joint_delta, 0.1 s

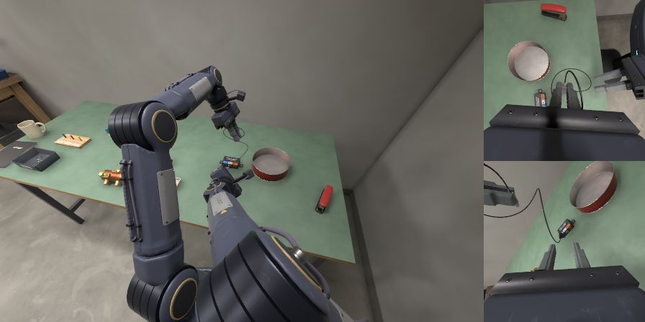R joints -88 60 -38 100 -72 18 -13, 448 202 1014, 80 20 -56, -27 -71 -65, 34. L joints -3 36 -10 58 11 89 78, 560 209 1110, -5 -44 -90, -99 12 0, 9. Torso joints 530. Camera 49 27 1544, 66 21 -72, 31 -95 0

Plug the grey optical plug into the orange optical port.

R509533505460518532505495 L500501500499500500500491
